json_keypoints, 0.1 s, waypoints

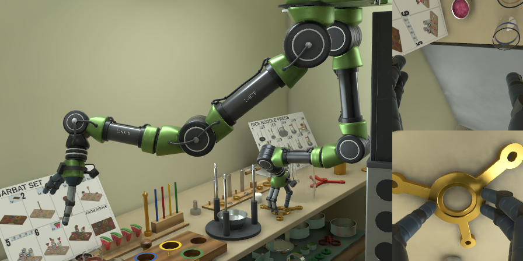R 335 -330 25, 0 0 -100, 38 92 0, 57, tips 0 -37 145, 12 38 147, -12 37 146. L 728 506 276, 47 14 -87, -80 49 -35, 126, tips 0 75 145, 12 -74 147, -12 -74 147. Base. Camera -258 1519 744, 45 -87 -20, -89 -45 -5
{"right": {"points": [335.3, -330.3, 144.5, 320.6, -365.8, 24.4, 350.1, -294.3, 24.6], "thumb": [0.0, -36.9, 145.2], "index": [11.5, 38.0, 146.6], "middle": [-11.5, 37.0, 146.4]}, "left": {"points": [671.6, 488.9, 380.3, 669.5, 541.5, 250.1, 786.2, 470.0, 301.2], "thumb": [0.0, 75.2, 145.4], "index": [11.5, -74.1, 146.5], "middle": [-11.5, -74.1, 146.5]}, "base": [0.0, 0.0, 0.000]}

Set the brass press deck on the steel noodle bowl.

{"right": {"points": [335.6, -330.2, 159.5, 323.1, -359.3, 39.5, 347.7, -300.7, 39.6], "thumb": [0.0, -10.9, 137.2], "index": [11.5, 19.1, 143.6], "middle": [-11.5, 18.1, 142.4]}, "left": {"points": [672.2, 488.9, 379.9, 670.1, 541.5, 249.6, 786.7, 470.0, 300.8]}, "base": [0.4, 0.7, 0.001]}
